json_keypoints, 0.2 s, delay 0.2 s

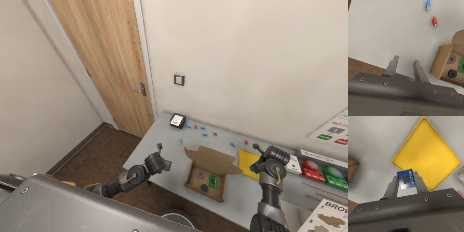R 516 -387 916, 13 -4 -99, 69 -72 12, 39. L 383 154 946, 37 1 -93, 0 -100 -1, 40. Base. Camera 128 22 1641, 68 18 -71, 26 -97 0
{"right": {"points": [500.8, -382.2, 1034.9, 495.9, -365.7, 912.5, 536.6, -408.3, 919.5]}, "left": {"points": [338.7, 152.9, 1057.0, 383.5, 123.7, 945.5, 383.3, 183.7, 945.8]}, "base": [0.0, 0.0, 0.000]}

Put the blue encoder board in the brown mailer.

{"right": {"points": [389.5, -358.7, 1047.4, 404.1, -348.5, 926.0, 423.3, -394.7, 935.1]}, "left": {"points": [338.6, 152.4, 1057.2, 383.4, 123.2, 945.7, 383.2, 183.2, 946.1]}}
